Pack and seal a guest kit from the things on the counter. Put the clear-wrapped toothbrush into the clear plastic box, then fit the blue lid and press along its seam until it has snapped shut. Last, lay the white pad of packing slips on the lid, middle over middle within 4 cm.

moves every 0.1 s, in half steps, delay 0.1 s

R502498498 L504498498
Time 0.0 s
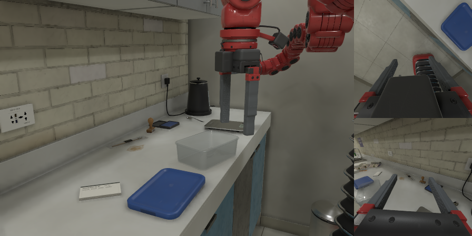C515 R571544631404510475476515596080e648505613 L529546386500600500468500595080e578482385

R488500501500498498500 L507498489500498500500
R466502503501496494500 L514498477500494500500
R432506504503494490500 L522500458500490500500
R400508503503494484500 L531502439502486500500
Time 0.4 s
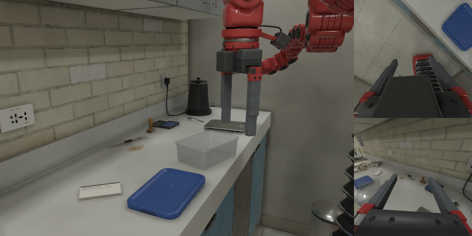C515 R568545632404512473475515596080e646506613 L530546384500600500467500594080e579483385

R378512501502492482500 L532502435502486500500
R365512498504494480500 L531500443502488500500
R361512497506494479500 L523500462500492500500
R361510491506496481500e389508494 L514498479
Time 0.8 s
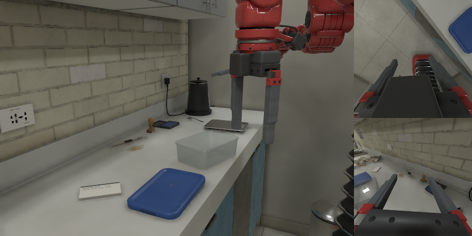C515 R549547632407522469472516595080e632506615 L535546375500600501460499592080e583484379

R360508487506498481500e388508486
R362508480507500483500e388504482
R361502474507502483500e387496476
R361502469509502485500
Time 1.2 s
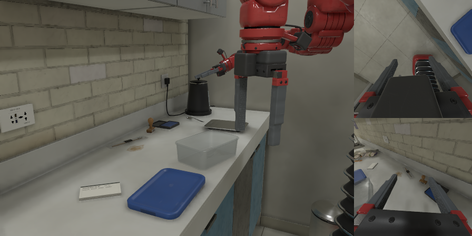C515 R527549630411533467471516594080e614509613 L536546373500600500459500591080e584484377

R362498466509504485500
R364496458509504487500
R367494456511506489500
R369490452511508489500
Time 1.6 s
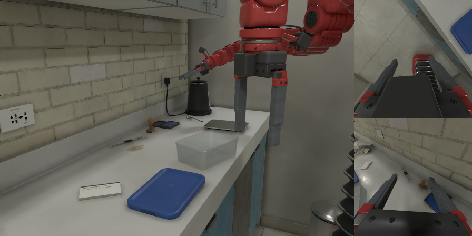C515 R504550625414541470473515595080e596508609 L536546373500600500459500591080e584484377

R372484443511508491500e397462447 Le498500498
R374480439513510493500e402462441 L504498498
R379476433513510493500e412472438
R383472426514510495500e418470433
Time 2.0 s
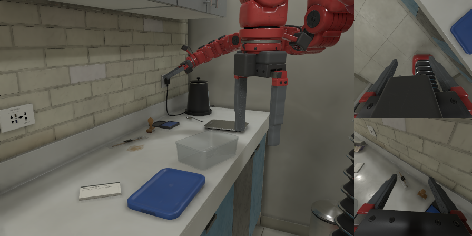C515 R484548616415547475477510597080e579503601 L536546373500600500459500591080e584484377

R388468422514510497500e425478430
R394462415512510501500e431486428
R409460422512510503500e441488431
R428464434510508503500e453490442
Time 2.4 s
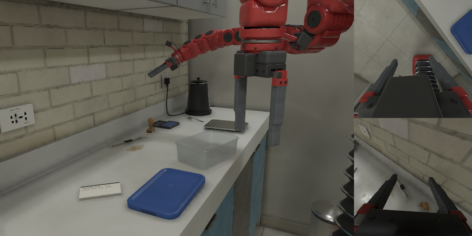C515 R463543603415551484483503598080e564499588 L536546373500600500459500591080e584484377

R454472454506506503500e470496461
R476478476e482498476
Re489504489
hold
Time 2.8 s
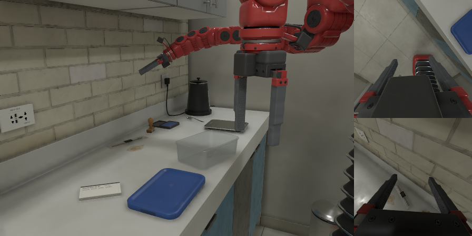C515 R457540597414550487485500599080e560498583 L536546373500600500459500591080e584485377

hold
hold
hold
hold
R506496495 L506498497
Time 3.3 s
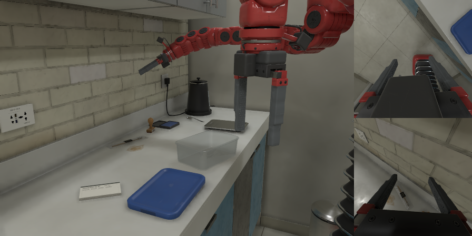C515 R457540597414550487485500599080e560498583 L536546373500600500459500591080e584484377

R508494495 L506496495
hold
hold
R504496496
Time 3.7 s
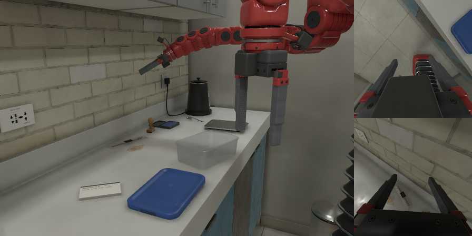C515 R457539597414550487485500599080e561498583 L536546373500600500459500591080e585484377

L504498500
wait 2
R504498498 L504502498
R504506498 L504508498
R504516498e496518496 L504518498e498516498
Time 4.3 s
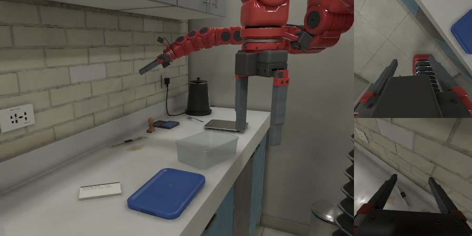C515 R457540597414550487485500599080e561498583 L536546373500600500459500591080e585485377

R504528498e496532496 L504530498e496528498
R504540498e498544496 L504542500e496544498
R504550498e498552496 L502554500e498550500
R504558500e496562498 L502562500e498556500
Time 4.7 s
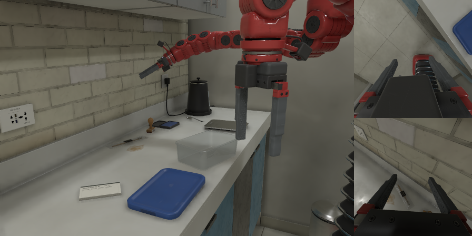C515 R457545596414550487485500599080e561502583 L536552373500600500459500591080e585488377

R504564500e496566498 L504566498e498560500
R504562500e496566498 L504564500e498562500
R504558498e496562496 L504560500e498560500
R504558498e496562496 L504560500e496562500
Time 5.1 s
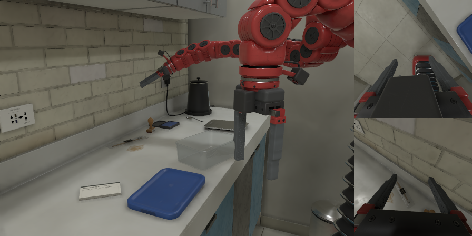C515 R458556597414550487485500599080e561512583 L536562373500600500459500591080e585498377

R504556498e496562496 L504558498e496562498
R504558498e496564496 L504560498e496562500
R502556498e496562496 L504558500e498560500
R502558498e496562496 L504558500e496560500
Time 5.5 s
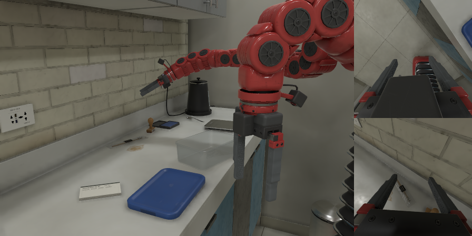C515 R458565596414550487485500599080e561522583 L536572373500600500459500591080e585508377

R504558498e496562496 L504558500e498560500
R504560498e498564498 L504562498e496562500
R504558498e498564498 L502562498e496562500
R504558500e498562498 L502560498e496564498
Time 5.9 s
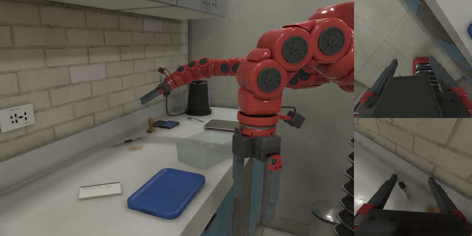C515 R458577596414550487485500599080e561535583 L536583373500600500459500591080e585520377

R504554500e498558496 L502558500e496560500
R504556500e496560498 L504558500e498558500
R502556498e496562496 L504558500e498558500
R502558498e496564496 L504558498e496560498
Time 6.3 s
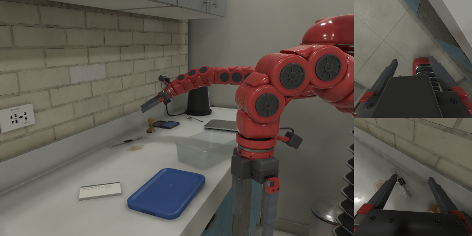C515 R458585597414550487485500599080e561542583 L536592373500600500459500591080e585528377

R502550498e496556496 L502552500e496554500
R504552498e498556498 L502554500e496556500
R504550498e498556498 L502554500e498554500
R504548498e498554498 L504550498e498554500
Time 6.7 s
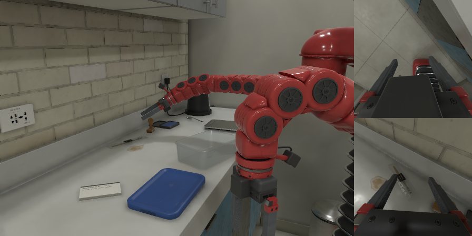C515 R458594596414550487485500599080e561551583 L536601373500600500459500591080e585537377

R502538500e498546498 L504542498e496548498
R502528500e496528496 L504530500e496538498
Re496520498 L502518500
R504504498e498512498 Le494510501
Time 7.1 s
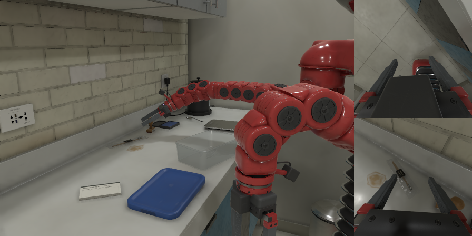C515 R457601596414550487485500599080e561559583 L536608373500600500459500591080e585545377

Re498506498
Re498504498 Le496496500
hold
hold
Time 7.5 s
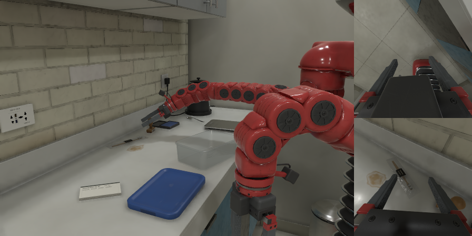C515 R458602596414550487485500599080e561560583 L536608373500600500459500591080e585546377

hold
R500510498
R496522496
R491540493
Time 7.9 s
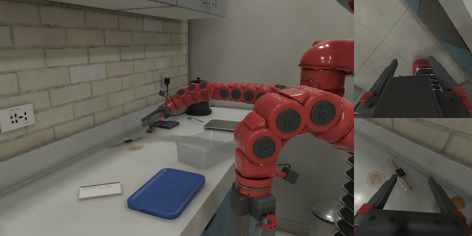C515 R457603596414550487485500599080e561561583 L536609373500600500459500591080e585546377

R487552489
R487562489500502500500
R487562489
R491556493502502500500
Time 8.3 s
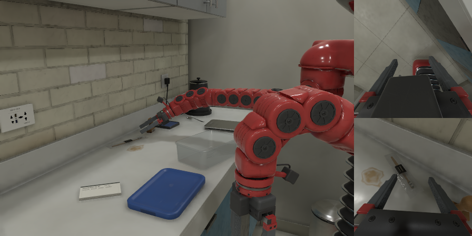C515 R455611595414550487485500599080e558567582 L536609373500600500459500591080e585546377

R495548494
R500534498
R502520500
R502510498
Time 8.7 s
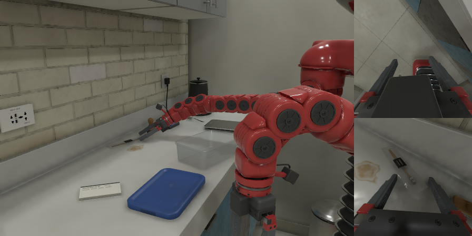C515 R454619594414550488486500599080e556574580 L536609373500600500459500591080e585546377

hold
hold
hold
R504504500500500498462
L502498500
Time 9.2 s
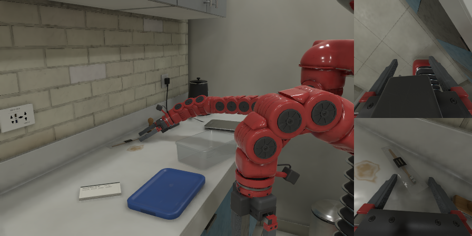C515 R454619594414550488486500599080e556575580 L536609373500600500459500591080e585546377

hold
hold
R502510498
R500514496500500498500
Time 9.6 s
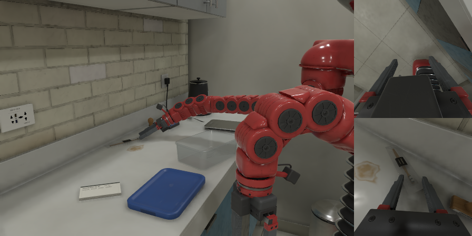C515 R454618595414549488486500599042e556575580 L537608373500600500459500591080e585546377

R502512498
R516508499499500494500
R534504501501500490500
R559504505501500486500
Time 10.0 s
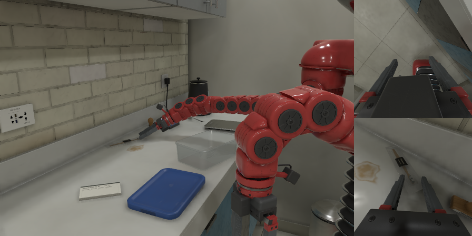C515 R455618595414550488486500599042e558573581 L536609373500600500459500591080e585546377

R579504511502500482500
R594504514502500480500e560446517
R598506513502500478500e561456512
R597502511502500478500e561474510
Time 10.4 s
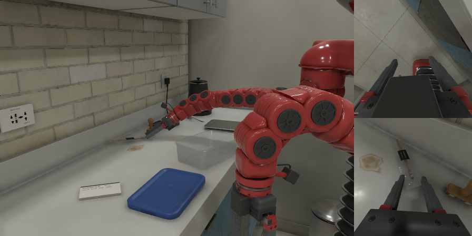C515 R464619596418556489486499599042e564567583 L536609373500600500459500591080e585546377

R597504511502498478500e563482510
R597500511502498478500e563492510
R596498513502498480500e561494508 Le498498498
R581496511502500482500e551500505
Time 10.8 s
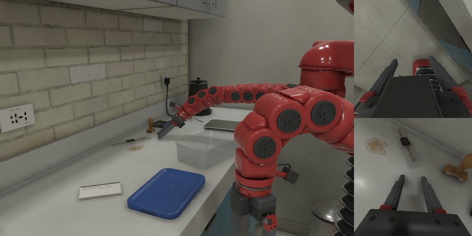C515 R479619598425565490486499599042e575563584 L536609373500600500459500591080e585547377

R563498508501500486500e539508505
R539498505
R522500504500500496530
hold
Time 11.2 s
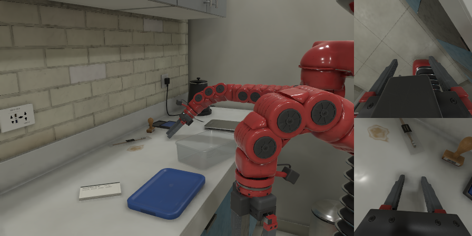C515 R490619599431571491486499599042e582563585 L536609373500600500459500591080e585546377

hold
hold
hold
hold
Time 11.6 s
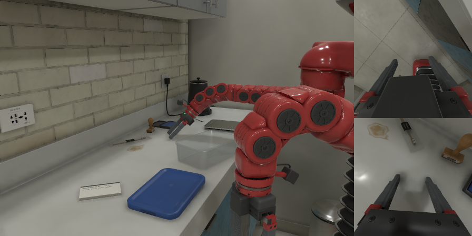C515 R491620600431572491486500599071e583564585 L536609373500600500459500591080e585546377

R500494498
R496480496
R488462495
R479438494
R473420494
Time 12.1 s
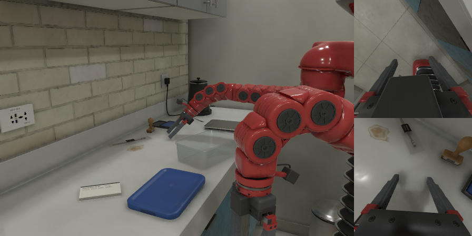C515 R490618599431572491486500599072e582562585 L536609373500600500459500591080e585546377

R474422496
R478436498
R486458497
Re484532499
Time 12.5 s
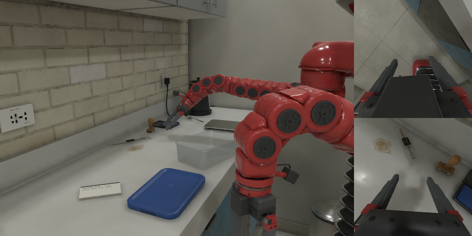C515 R485607599431572491486500599072e579556585 L536609373500600500459500591080e585546377

Re488540499
Re492544499
hold
hold
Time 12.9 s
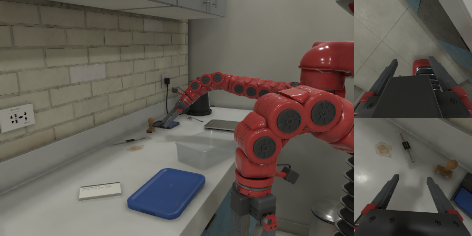C515 R484604598431572490486500599072e577555585 L536609373500600500459500591080e585546377

hold
R504498500500500500500
hold
hold
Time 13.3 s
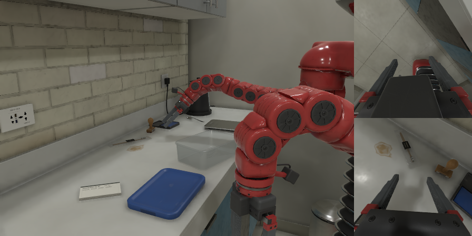C515 R484604599431572490486500599072e577560585 L536609373500600500459500591080e585546377

R502496500
R500498500500500500508
R486500495498500504500
R467504491499498506500
R442508483499498510500
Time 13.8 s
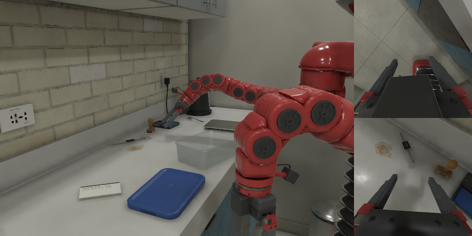C515 R484604599431572490486500599080e577560585 L536609373500600500459500591080e585546377

R424512479499498514500
R413516476497498516500
R409518476498498518500
R407518474498498518500
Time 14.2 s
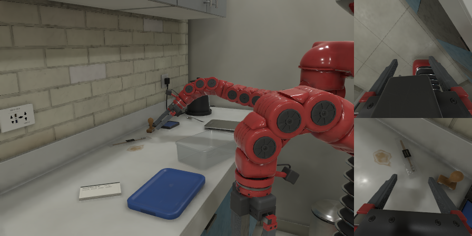C515 R473606596427567488484500599080e569563584 L536609373500600500459500591080e585546377

R409522474498498518500
R424534479499498514500
R442548485499500512500
R465552491
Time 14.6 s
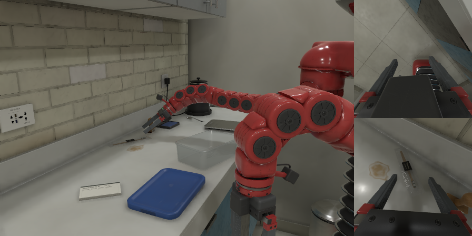C515 R458610592421560485482501598080e557569580 L536609373500600500459500591080e585546377

R484548495
R496536498
R500524498
R502512500
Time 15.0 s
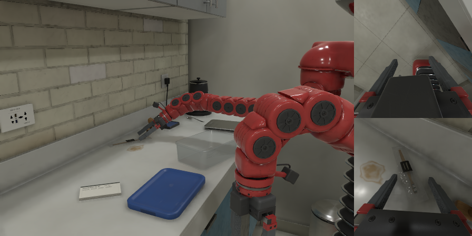C515 R453618591419557485482501598080e553575578 L536609373500600500459500591080e585546377

L502498500
hold
hold
R504502498500500500468
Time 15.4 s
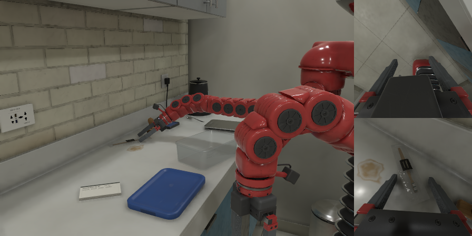C515 R453619591419557485482500598080e553576577 L536609373500600500459500591080e585546377

hold
hold
hold
hold
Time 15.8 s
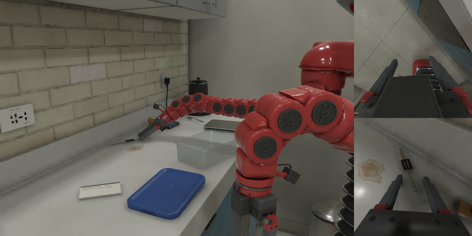C515 R454619591419557485482500598053e553576577 L536608373500600500459500591080e585546377

R500506500500502498492
R504506498500502496490
R514506495499502494496
R529506489501500494500
